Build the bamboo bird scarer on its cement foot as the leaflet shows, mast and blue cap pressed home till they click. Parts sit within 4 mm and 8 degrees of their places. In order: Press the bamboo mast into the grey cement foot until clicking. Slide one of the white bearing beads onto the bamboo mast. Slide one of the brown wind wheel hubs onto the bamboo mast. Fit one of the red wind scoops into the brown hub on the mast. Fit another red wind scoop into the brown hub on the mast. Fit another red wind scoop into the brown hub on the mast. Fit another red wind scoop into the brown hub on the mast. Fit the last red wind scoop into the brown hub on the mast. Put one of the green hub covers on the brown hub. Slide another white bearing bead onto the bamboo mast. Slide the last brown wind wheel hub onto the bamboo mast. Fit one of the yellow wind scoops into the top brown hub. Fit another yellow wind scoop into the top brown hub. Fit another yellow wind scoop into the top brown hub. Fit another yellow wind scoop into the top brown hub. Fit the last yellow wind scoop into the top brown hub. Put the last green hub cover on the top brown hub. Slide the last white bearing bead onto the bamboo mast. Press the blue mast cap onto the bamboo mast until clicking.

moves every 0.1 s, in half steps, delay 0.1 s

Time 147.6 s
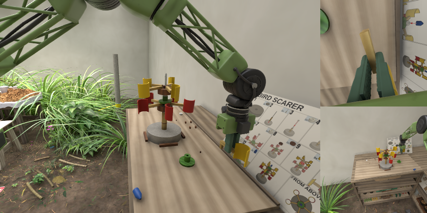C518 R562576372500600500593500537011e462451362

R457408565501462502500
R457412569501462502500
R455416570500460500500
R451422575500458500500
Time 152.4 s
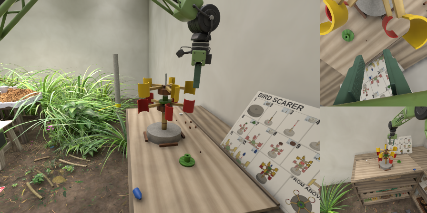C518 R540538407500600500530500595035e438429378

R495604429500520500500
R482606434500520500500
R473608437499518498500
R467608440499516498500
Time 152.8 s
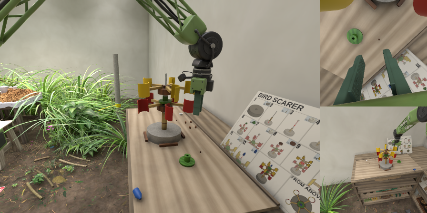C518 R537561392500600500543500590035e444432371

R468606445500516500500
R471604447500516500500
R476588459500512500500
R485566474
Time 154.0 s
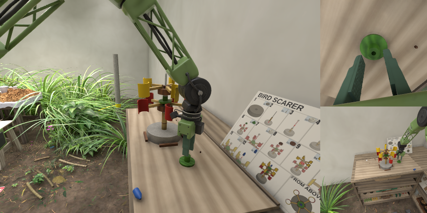C518 R530592380500600500554500584035e454443367

R499540498
R500524500
hold
hold
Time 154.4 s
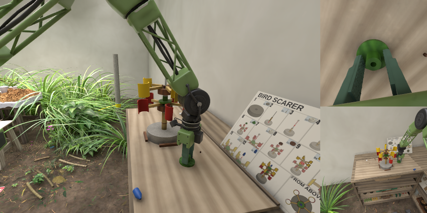C518 R530598380500600500554500584035e457446368

R500498500500500500465
hold
hold
hold
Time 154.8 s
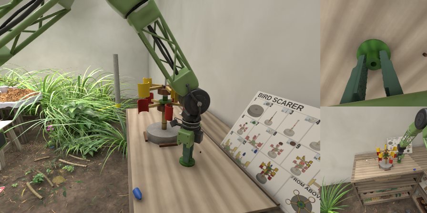C518 R530598380500600500554500584023e457446368

hold
hold
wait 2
R500478500
R500450500
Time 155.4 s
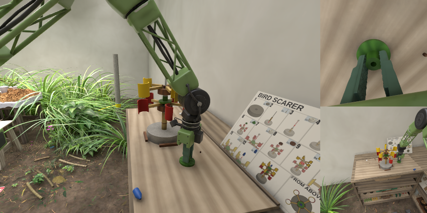C518 R530597380500600500554500584022e456445367

R500414507
R503392517
R504378527
R507378535
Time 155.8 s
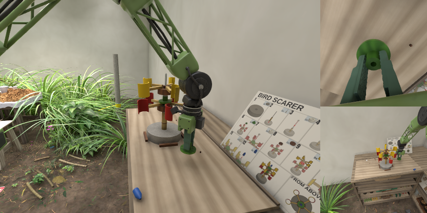C518 R531578383500600500554500584022e446434368

R506380543
R508382549
R508382553
R509386555
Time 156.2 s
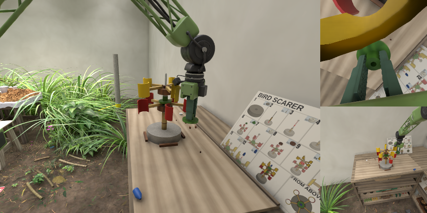C518 R532552392500600500554500584022e436425371

R507386559
R501390562
R490392566
R476402574
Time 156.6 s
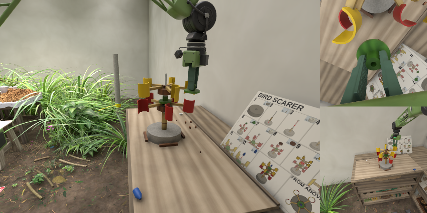C518 R533528405500600500554500584022e429420376

R451424579
R429448581502502499500
R412480575
R410504564
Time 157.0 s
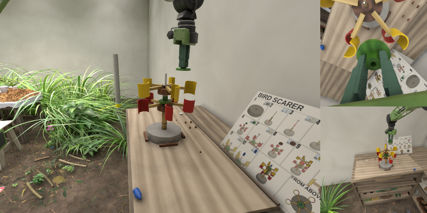C518 R521513422501600500554500584022e417412383

R436524545
R466528525
R487520510
hold
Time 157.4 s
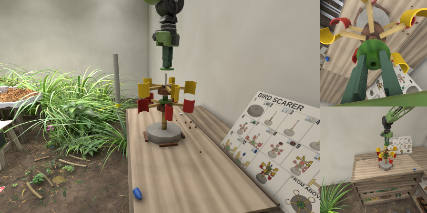C518 R509518430500600500554500584022e412410385

hold
hold
R500510500
R500522500
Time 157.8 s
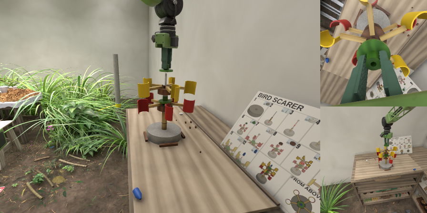C518 R509518430500600500554500584022e412410385

R500532500
R500536500
R500546500
R500554500
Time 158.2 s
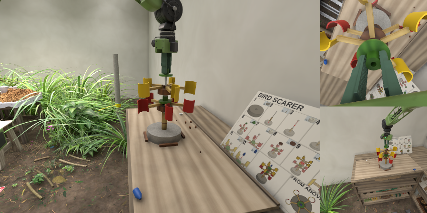C518 R509525430500600500554500584022e414412387

R502548499
R500532500
R500514500
hold
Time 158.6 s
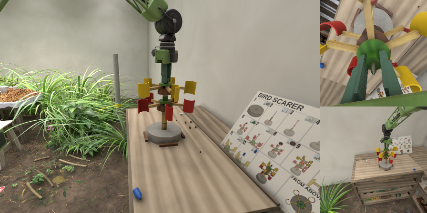C518 R509534430500600500554500584022e417414388

hold
hold
R500502500500500500513
hold
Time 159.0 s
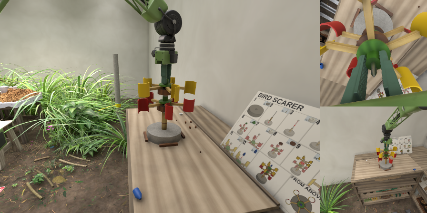C518 R509534430500600500554500584023e417414388

hold
hold
R500486500
R500466500
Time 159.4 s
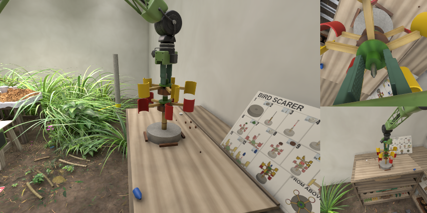C518 R509533430500600500554500584035e417414388

R500434500
R502402503
R504382511
R510378524
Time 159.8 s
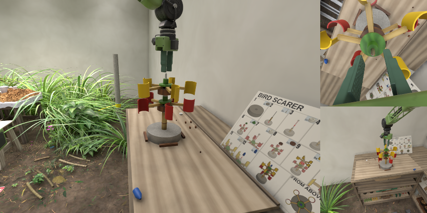C518 R509514431500600501554499584035e411410385

R519400549
R533436580
R543488602
R543536605
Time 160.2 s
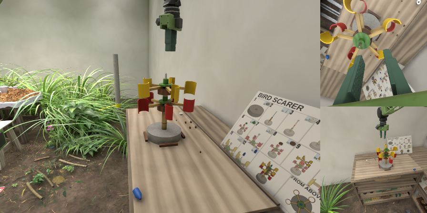C518 R516499446500600500554500584035e415415393

R540570600
R538586593
R535592588
R532594583
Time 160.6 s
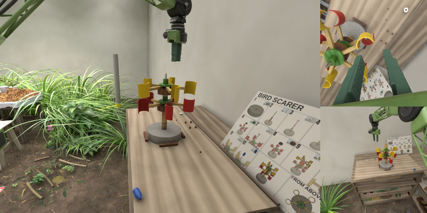C518 R524516466500600500554500584035e427430407

R531598581500500500497
R531600577
R532602574
R528604572
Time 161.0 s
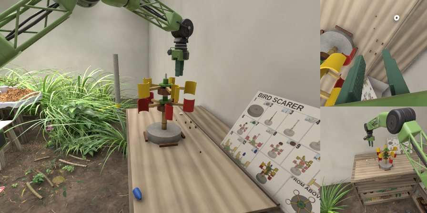C518 R530537483500600500554501584032e437447421

R527608570
R526608564
R525610559
R522614554
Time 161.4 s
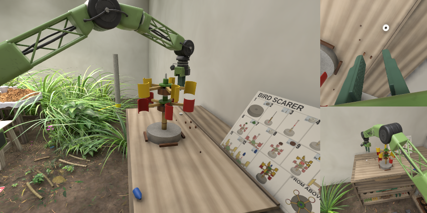C518 R536560497500600500554500584032e445468432

R518618543
R513616534
R509598523
R504574511
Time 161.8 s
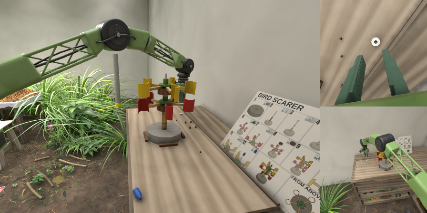C518 R539585505500600500554501584032e451485439

R501542502
hold
hold
R500498500
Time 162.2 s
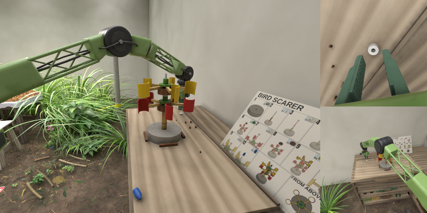C518 R539590505500600500554500584032e452488440

hold
R500512500500498500500
R498530501
R498546501
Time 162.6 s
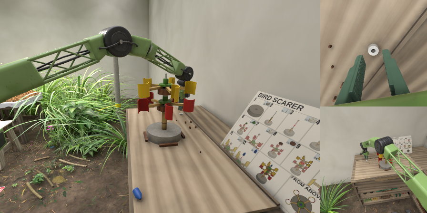C518 R539593505500600500554500584032e452489440

R500546500
R502532499
R500516500
hold
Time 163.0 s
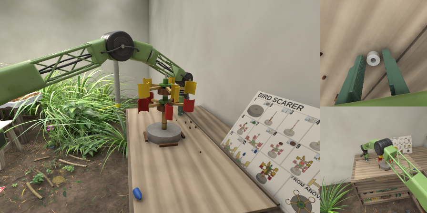C518 R539600505500600500554500584032e453493441

hold
R500500500500500500468
hold
hold
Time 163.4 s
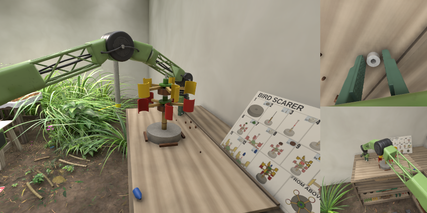C518 R539600505500600500554500584022e453493441

hold
hold
hold
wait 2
R500478500
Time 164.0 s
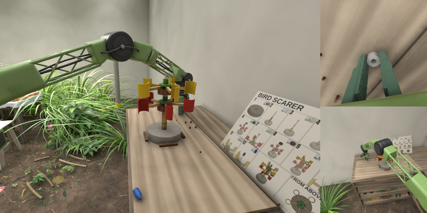C518 R539600505500600500554500584021e453493441

R498454497
R484424481
R473410465
R460396452
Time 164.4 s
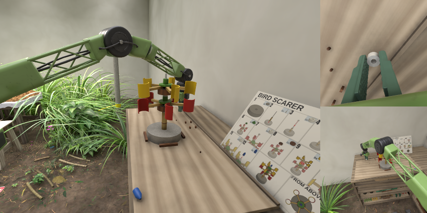C518 R537589502500600500554500584021e449480437

R453400444
R450402439
R450404439
R449406437
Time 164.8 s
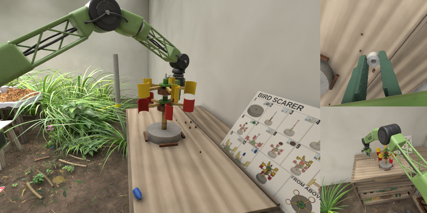C518 R527567490500600500554499584021e439455427

R448408435
R450408434
R450408434
R452410430
